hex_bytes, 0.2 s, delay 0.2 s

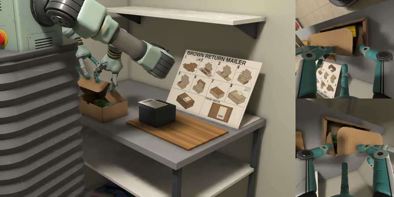R -174 427 1518, -24 89 38, -42 -45 79, 68, tips 0 -46 146, 36 22 146, -32 19 146. L -268 427 1615, 38 89 -25, -78 45 44, 67, tips 0 46 146, 35 -22 146, -32 -18 145. Base. Camera 592, 0 31 95, 100 -1 0

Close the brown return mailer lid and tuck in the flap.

83C7CF83C7E38167847EB8007F480380C80A7FC7F180880183A82B83681C81B88481480080D8018117F17FD7EF7F37FD800800800
